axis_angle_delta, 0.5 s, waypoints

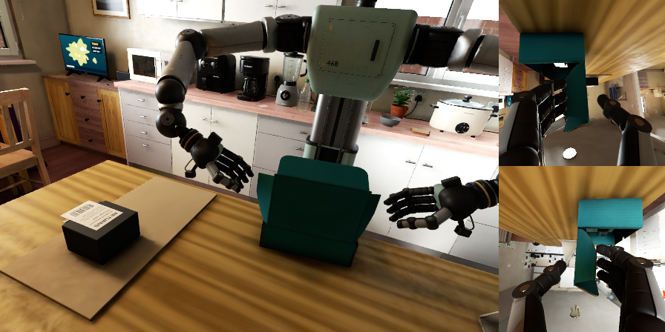R 552 -191 992, 0 87 -50, -99 -7 -12, 47, tips 0 -34 145, 23 32 146, 0 31 146, -23 31 146. L 505 190 990, 20 -84 -51, 98 17 12, 47, tips 0 34 145, 23 -32 147, 0 -31 147, -23 -32 147. Base. Camera 1094 13 1313, -86 -29 -43, -36 93 9

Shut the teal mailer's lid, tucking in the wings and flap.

right position: 3.2 -0.3 0.9; rotation: 0.24 -0.26 0.93 10.8; gripper: 4.7; thumb: 0.0 0.1 0.0; index: 0.0 0.0 0.0; middle: 0.0 -0.1 0.0; ring: 0.0 0.0 0.0
left position: 3.1 1.1 0.8; rotation: -0.15 -0.31 -0.94 10.9; gripper: 4.7; thumb: 0.0 0.0 0.0; index: 0.0 0.0 0.0; middle: 0.0 0.0 0.0; ring: 0.0 0.0 0.0
base: 0.0 0.0 0.0
